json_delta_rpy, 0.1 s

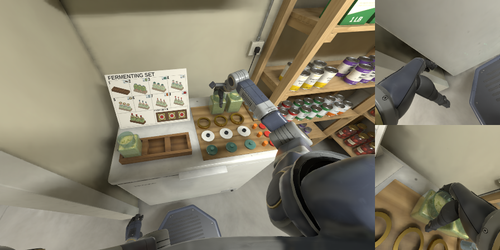R 659 -352 952, 0 0 -100, 100 -9 0, 90, tips 15 -11 123, 21 94 125, 4 95 126, -13 94 121, -27 93 108. L 172 236 521, 0 0 -100, -100 1 0, 96, tips 15 12 123, 21 -106 124, 4 -106 125, -13 -107 122, -28 -104 102. Base. Head -14 52. Camera 107 -20 1482, 60 -15 -79, -25 -97 0

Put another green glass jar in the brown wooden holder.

{"right": {"grip": 0.70, "thumb": {"thumb_x": 0.1, "thumb_y": 17.4, "thumb_z": 1.8}, "index": {"index_x": 0.1, "index_y": -9.4, "index_z": 0.8}, "middle": {"middle_x": 0.0, "middle_y": -4.6, "middle_z": 0.0}, "ring": {"ring_x": 0.0, "ring_y": -1.8, "ring_z": 0.0}}}
